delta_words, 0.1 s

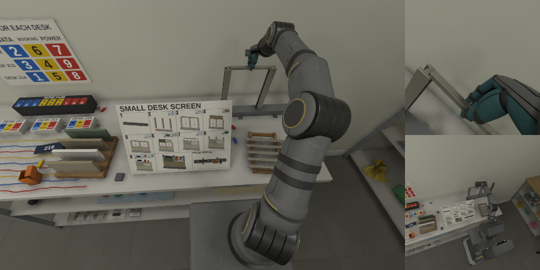R 202 407 654, -3 99 10, -4 -10 99, 8, tips 13 28 105, 17 48 106, 3 49 106. Base. Camera 694, 0 81 59, 100 0 0

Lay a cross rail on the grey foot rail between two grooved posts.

R down 3 away 3 tipnear 3 tipright 1 close 8t501509498i500494498m500497499 B500500500
